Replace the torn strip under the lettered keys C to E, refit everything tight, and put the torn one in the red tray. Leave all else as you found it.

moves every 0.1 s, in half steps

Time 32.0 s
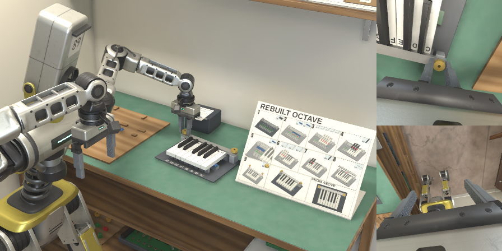C527 R445677533500600500450500414110e390636489 L500746712500600500418500557025e432667712

L500500498500386500500
L500500498500386500500
L500500498500386500500
L500500498500386500500
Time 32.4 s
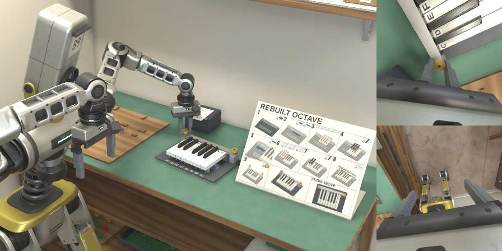C527 R445677533500600500450500414110e390636489 L500746712500600500403500474025e434664711

L500500498500386500500
L500500498500386500500
L500500498500386500500e504492496
L500500498500386500500
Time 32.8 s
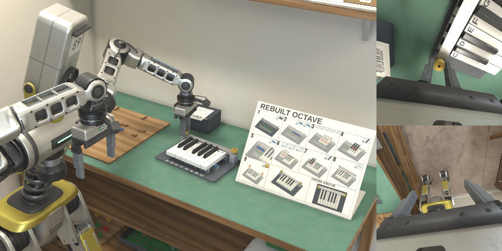C527 R445677533500600500450500414110e390636489 L500746712500600500457500410025e435661710

L500500498500386500500
L500500498500386500500
L500500498500386502500
L500500498500388502500
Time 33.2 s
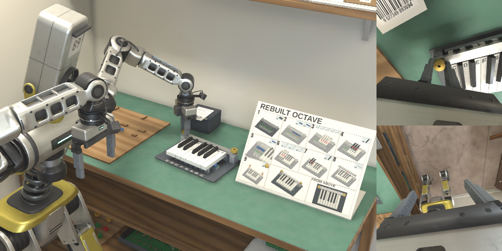C527 R445677533500600500450500414110e390636489 L500746712500600500550500414025e436658709

L500500498500388500500
L500500498502386500500
L500500498502386500500
L500500498500386500500
